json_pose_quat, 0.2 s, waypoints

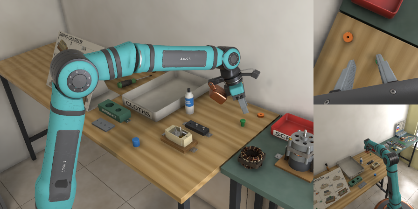R 813 -287 70, 21 -28 -94, -80 -60 0, 42. Camera -139 -850 762, 57 64 -52, 71 -70 -9
{"arm": {"position": [0.813, -0.287, 0.070], "rotation": [0.081, 0.881, -0.439, 0.158], "gripper": 0.042}}

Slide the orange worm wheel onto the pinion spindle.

{"arm": {"position": [0.869, -0.308, 0.056], "rotation": [0.087, 0.895, -0.389, 0.201]}}
